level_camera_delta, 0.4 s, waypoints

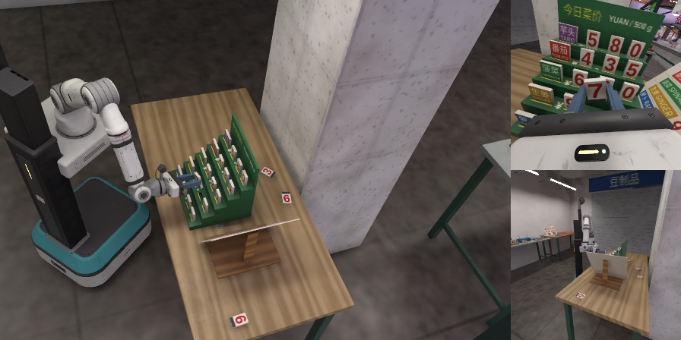R -76 1409 1103, 86 19 47, 51 -27 -82, 37. Base. Camera 1572, 9 77 64, 99 -11 0

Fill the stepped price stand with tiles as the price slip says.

R515542486524525523464 B500500500
